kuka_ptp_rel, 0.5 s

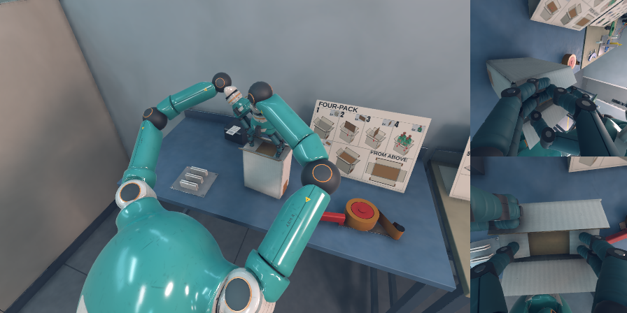R joints 147 38 -70 74 -76 106 -29, 523 22 1072, 18 2 -98, 17 -99 1, 94, tips 0 -56 146, 12 55 146, -12 54 147. L joints 135 71 -70 84 -48 74 -32, 568 73 1098, 12 -69 -71, 11 -70 70, 0, tips 0 4 145, 12 -5 146, -12 -3 146. Torso joints 322. Base. Camera -61 -374 1624, 56 53 -64, 65 -76 -5

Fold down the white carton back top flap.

R: PTP_REL {A1 3.49, A2 12.75, A3 5.22, A4 22.62, A5 -0.01, A6 -1.27, A7 11.36}
R: GRIP(95.4)
R: SET_thumb({thumb_x 0.0, thumb_y 3.6, thumb_z -0.3})
R: SET_middle({middle_x 0.0, middle_y -3.8, middle_z 0.1})
L: PTP_REL {A1 -0.03, A2 0.04, A3 0.00, A4 0.14, A5 -0.03, A6 -0.08, A7 0.05}
L: SET_thumb({thumb_x 0.0, thumb_y 1.1, thumb_z 0.0})
